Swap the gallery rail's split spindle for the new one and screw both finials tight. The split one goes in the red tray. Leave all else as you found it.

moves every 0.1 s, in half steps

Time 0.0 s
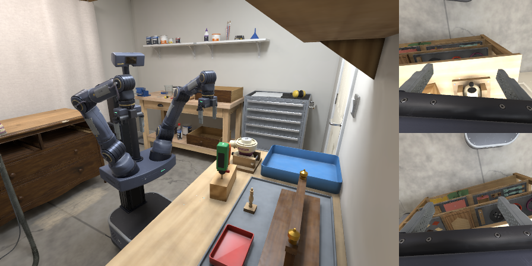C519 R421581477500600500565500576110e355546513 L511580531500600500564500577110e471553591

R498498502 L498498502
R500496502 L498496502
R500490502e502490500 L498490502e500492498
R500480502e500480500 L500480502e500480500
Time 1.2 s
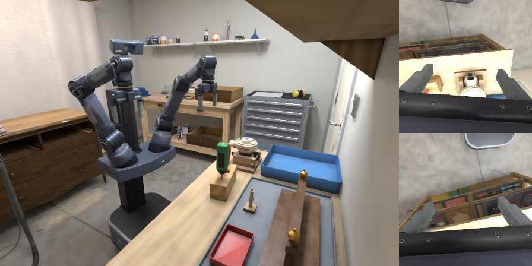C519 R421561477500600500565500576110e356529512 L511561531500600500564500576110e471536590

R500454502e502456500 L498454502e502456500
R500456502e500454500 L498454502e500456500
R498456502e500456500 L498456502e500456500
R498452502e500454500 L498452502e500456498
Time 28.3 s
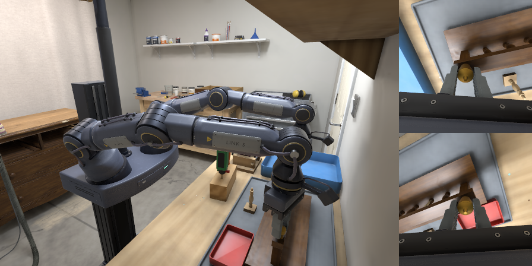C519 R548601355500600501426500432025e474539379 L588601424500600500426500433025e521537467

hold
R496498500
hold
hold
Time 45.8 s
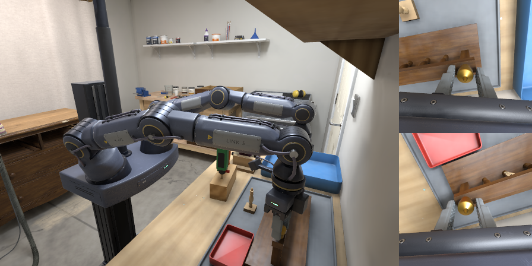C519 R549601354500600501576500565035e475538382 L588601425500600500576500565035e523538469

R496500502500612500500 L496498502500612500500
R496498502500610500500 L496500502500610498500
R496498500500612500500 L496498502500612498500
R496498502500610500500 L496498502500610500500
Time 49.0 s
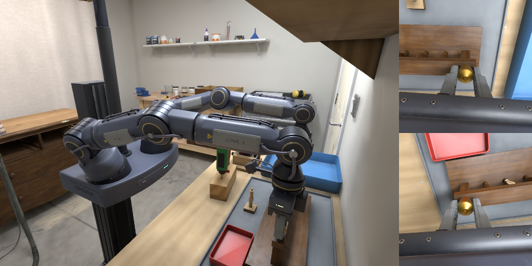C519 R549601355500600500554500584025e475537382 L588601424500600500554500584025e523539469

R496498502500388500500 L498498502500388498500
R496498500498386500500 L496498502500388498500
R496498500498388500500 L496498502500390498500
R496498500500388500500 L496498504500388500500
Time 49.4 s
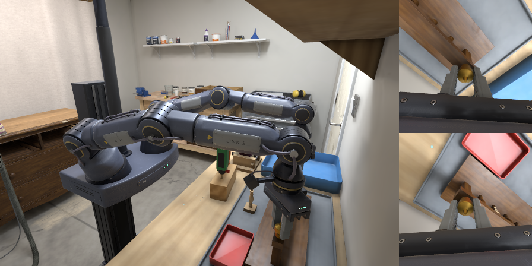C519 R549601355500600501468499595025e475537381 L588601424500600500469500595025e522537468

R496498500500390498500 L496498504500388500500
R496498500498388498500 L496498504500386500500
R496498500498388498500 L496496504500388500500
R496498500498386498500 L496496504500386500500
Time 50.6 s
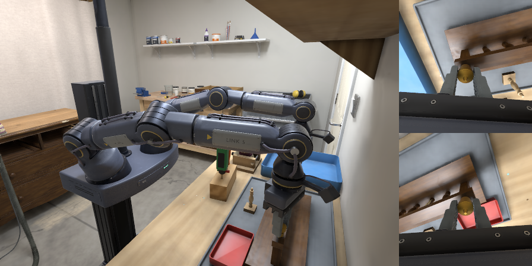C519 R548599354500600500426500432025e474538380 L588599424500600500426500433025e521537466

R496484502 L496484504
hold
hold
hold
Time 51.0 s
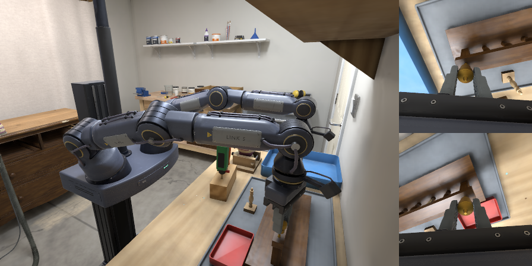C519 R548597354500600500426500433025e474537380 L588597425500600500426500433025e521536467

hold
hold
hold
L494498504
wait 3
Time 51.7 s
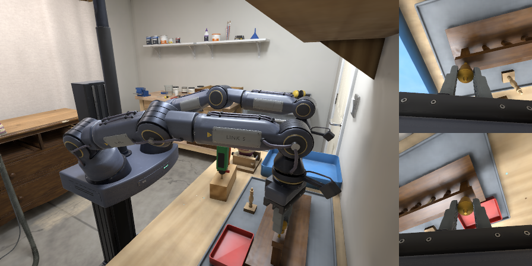C519 R548597354500600500426500433025e474537380 L588597425500600500426500433025e521536467

R484498508e482480484 L480496512
R468496516e464452472 L462496524
R450500522500496498500 L450510532498494500500
R438514528500492498500 L450536534498482500500
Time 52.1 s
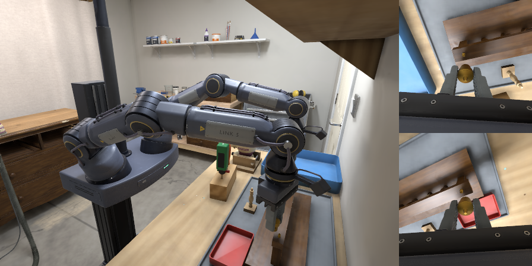C519 R543598357500600500427500432025e467528376 L582598428500600500427500432025e517523471

R448540526500484500500 L462570526500476500500
R472566514500476500500 L480594512500476500500e498522474
R494584504500476502500 L496600502500482502500e504548460
R500588500500484500500 L500584500
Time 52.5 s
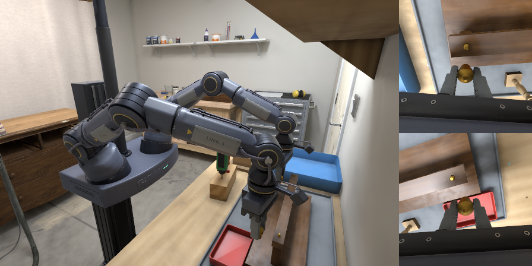C519 R537607360501600500435500424025e463526372 L577613432500600500438500422025e516524468

R498578502 L498558502
R496558502 L496534504500500498500
R496538502 L498516502
R498522500 L498506500
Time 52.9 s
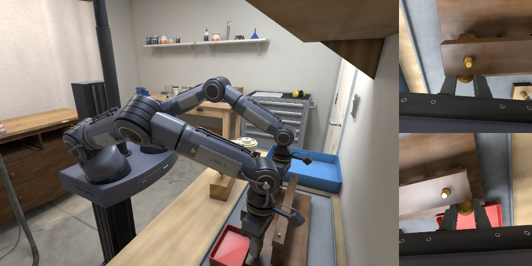C519 R537623360501600500439500421025e465532370 L577624432500600500439500420025e517528466

R500512500
hold
hold
R500504502500500500517 L498502500500500500517
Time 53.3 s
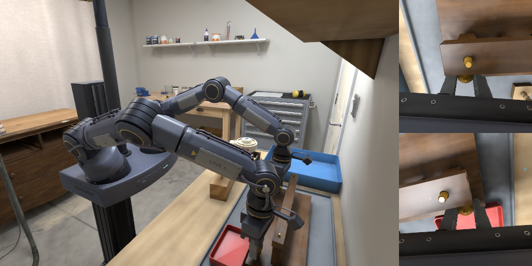C519 R537624360500600500439500421025e466533370 L577624432500600500439500421025e517528466

hold
hold
hold
hold
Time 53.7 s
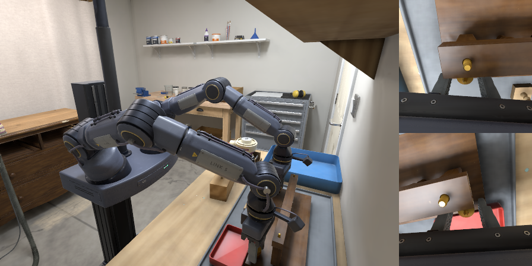C519 R537625360500600500439500421042e466534370 L578625431500600500439500421042e517528466

hold
R496492502 L498492502
R498472500 L498472502
R498446500 L498446502500502500500
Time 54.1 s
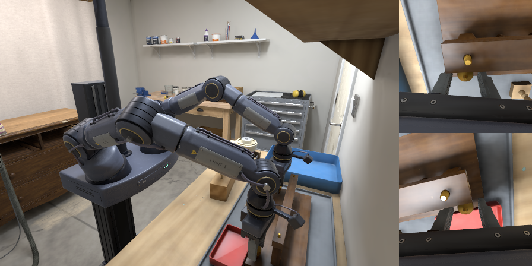C519 R537623360500600500439500421042e465532370 L577623432500600500439500420042e517527466

R498418502500506500500 L498416502500508500500
R494402502500514500500 L498398500500516500500
R490398502500524500500 L498398498498524500500
R482408500500532500500 L498414492496532502506
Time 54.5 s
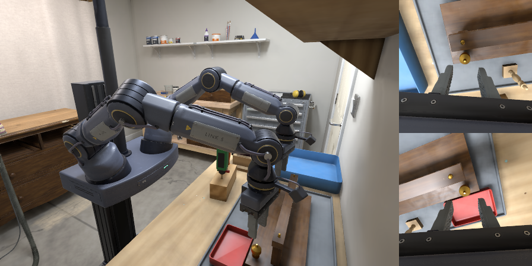C519 R536605360501600500432500427042e461523372 L577604431500600499431500427042e513518469

R468438500500536500500 L498448484492536504500
R456466498500538500500 L498478478488538506500
R452482496500538500500 L496496472486538506500
R454486498502534500500 L496500472486538504500
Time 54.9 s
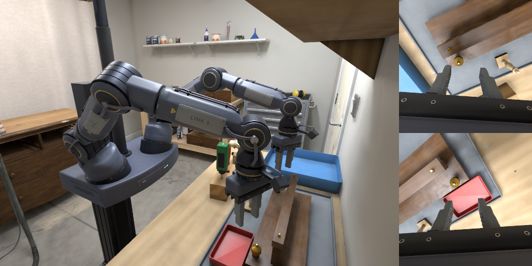C519 R528595359501600500414501450042e454513372 L577598426495600491413492451048e515519472

R462490498502526500500 L496502472484536502500
R474494498500524500500 L496500474484536502500
R488496500500538500500 L496500474484536502500
R496498504500560502500 L496500474484536502500
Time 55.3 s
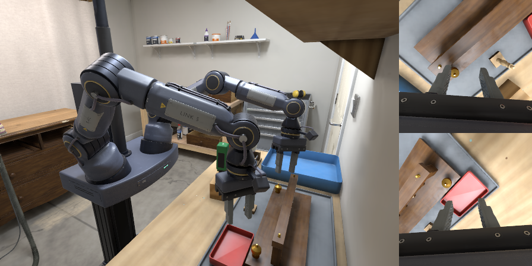C519 R523594359501600500406501467042e450509372 L577598421491598484405487473048e518522473

R498498502500586502500 L498502474484536500500
R498498502500604500500 L496500474482536498500
R498498500500610498500 L496498474482536498500
R498498502500612500500 L496498474482534498500
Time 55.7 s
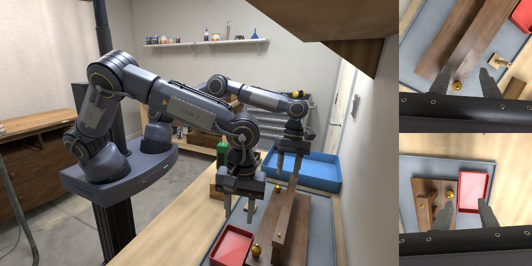C519 R523594359501600500410501543042e451507376 L577598415485595474401486504048e521527474

R498498502502614500500 L496500472482534498500
R498498502502614500500 L496500474480534496500
R498498500500612500500 L496500474480534494500
R498498502500614500500 L496500474480534494500
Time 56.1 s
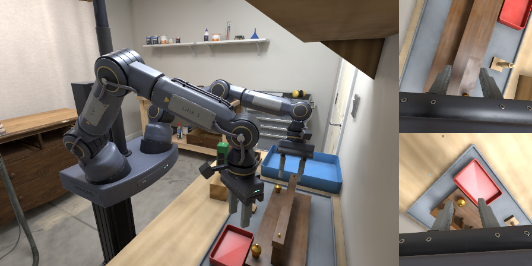C519 R523594359500600500469500595042e454506381 L576598409481592465405491529048e523532473

R498500502500612500500 L496500476480532494500
R498500500500608500500 L496500478482528494500
R498498500500594500500 L496498482486522494500
R498498502500572498500 L494498488490516496500
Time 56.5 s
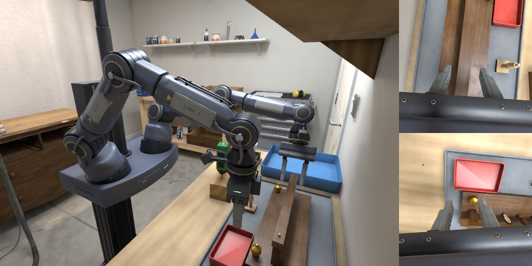C519 R523594359500600500539500592042e456505386 L576599404477588459412499547048e524538472

R498498502500540498500 L496498494494508498500
R498498502500514500500
hold
hold
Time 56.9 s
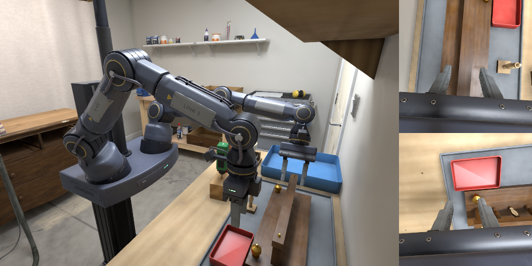C519 R524594359500600500549500587042e456504387 L576598403477588458413500549048e525539472

L496524502
L496546502
L496556502
L498548504
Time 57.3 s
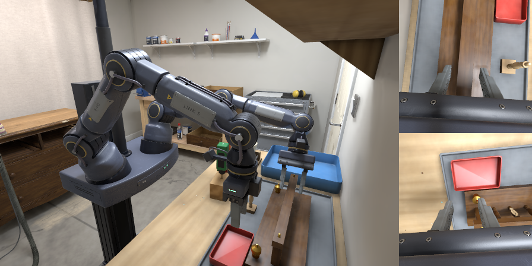C519 R523594359500600500549500587042e456504387 L576606403477588458413500549048e526541472

L498528504500500500500
hold
hold
L496498500500500500462
L496498500
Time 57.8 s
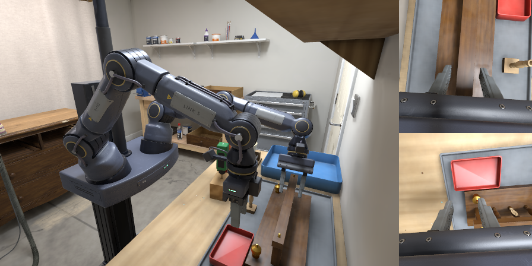C519 R523594359500600500549500587042e456504387 L576610404476588458413500549048e526544472

hold
hold
hold
hold
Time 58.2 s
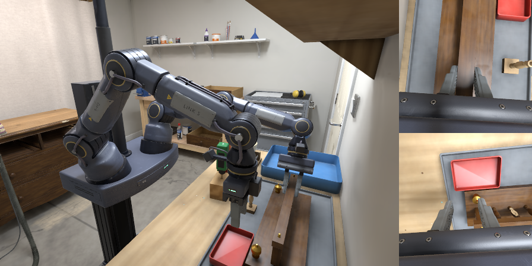C519 R523594359500600500549500587042e456504387 L576610403476588458413500549026e526544472

hold
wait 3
L496486502
L496472502
L498456502
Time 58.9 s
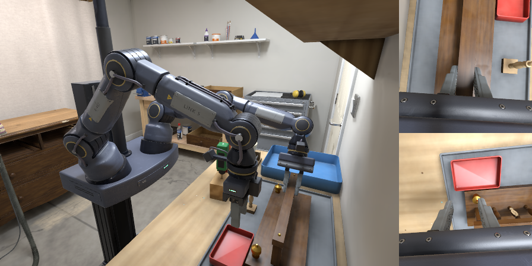C519 R524594359500600500549500587042e456504387 L576608404476588458413500549026e526542472

L498446506
L496444526
L496444550
L501454578
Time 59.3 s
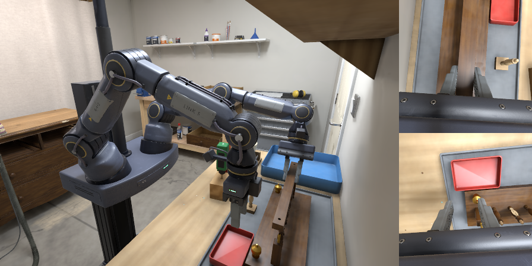C519 R523594359500600500549500587042e456504387 L576597408477588458413500549026e525534476

L507462594
L517474602
R500500502500500498500 L523480602
R516506512496500492500 L529484602
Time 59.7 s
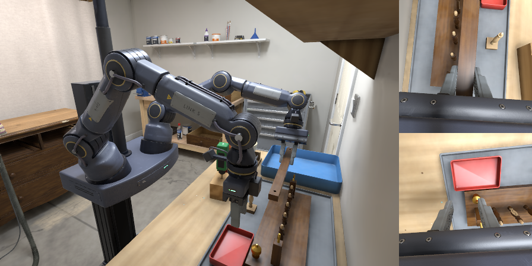C519 R524595359501600500549500587042e456504387 L580591428476588458413500549026e525524490

R534514524492500486500 L529482600
R558524540488500478500 L531482604498500502500
R572528551484500470500 L529484600
R582532557482500466500 L527486596
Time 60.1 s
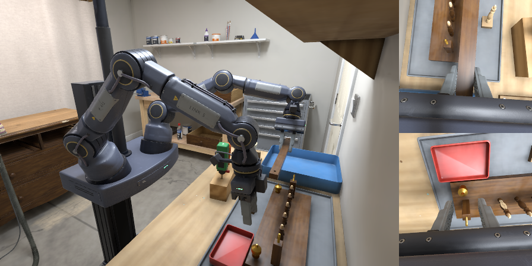C519 R535599366515599492549500587042e459504392 L587588449476587457413500549026e527525500

R584530557480500466500 L523486586
R580528555482500466500 L518488566
R574526553484500468500 L512490546
R556520538486500476500 L504494522
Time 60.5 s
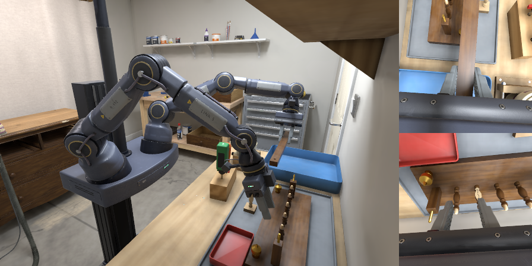C519 R551605377537591480549499587042e466507404 L591586463476587457413500549026e529527505

R540514526490500482500
R520504512
R504500504498500496500
R498498500
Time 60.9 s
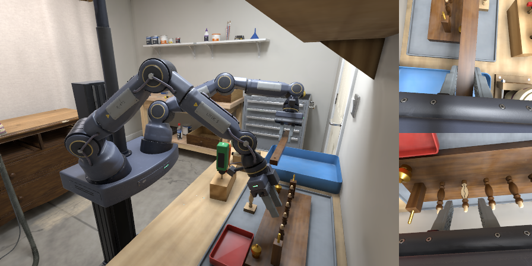C519 R557607381543587476549500587042e469510410 L592586464475587458413499549026e529527506

hold
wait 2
L496496498
R496500496 L496496496
hold
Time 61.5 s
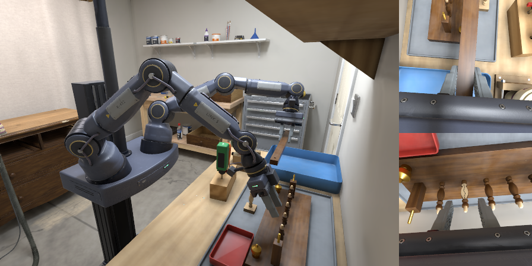C519 R557608381544587476549500587042e469510410 L592586464476587458413499549026e529528505

R498498498
hold
hold
R504512496
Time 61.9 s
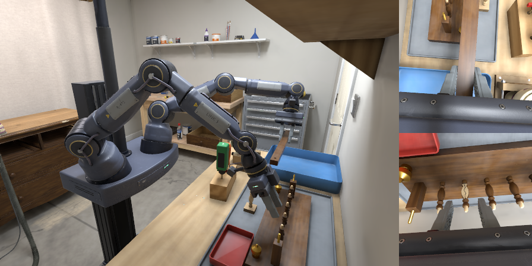C519 R557608381544587476549500587042e470510410 L592586464476587458413499549026e529528505

R512526492
R518540488
R520542486
R516538488
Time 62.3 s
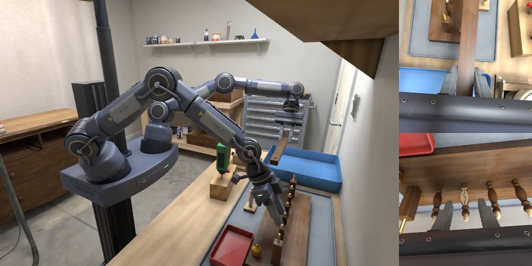C519 R561615379543587476549500587042e474517409 L592586464476587458413499549026e529528505

R512528490
hold
R500502498
hold
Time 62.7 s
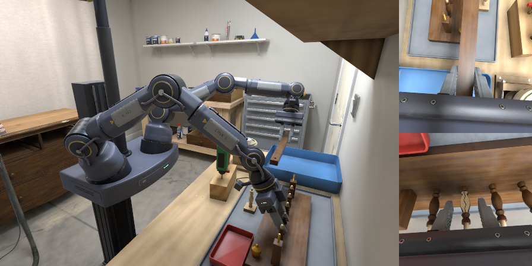C519 R563619377544587476549500587042e476520408 L592586464476587458413499549026e529527505

R498498500500500498460
R496498500500500498460
R496498500500500500460
R498498500500500500460
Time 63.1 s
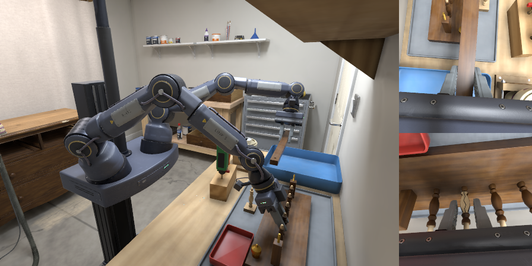C519 R563619377544587476549500587019e476520408 L592586464476587458413499549026e529528505

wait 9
R498498500
hold
hold
R498484500
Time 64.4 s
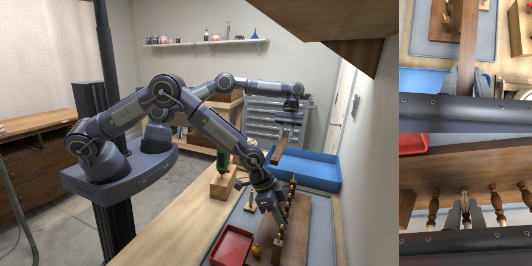C519 R563619377544586475549500587015e476520408 L592586464476587458413499549026e529528505

R496466502
R484444508
R470434514502502500500
R460440512512508498500
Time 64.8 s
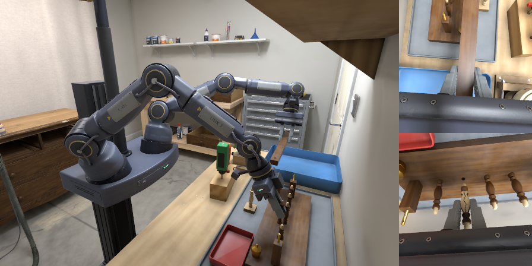C519 R560607380544586476549499587015e472513409 L592586464476587458413499549026e529528505

R460460506524516496500
R464486496530520496500
R470502492532522496500
R472510492534524498500
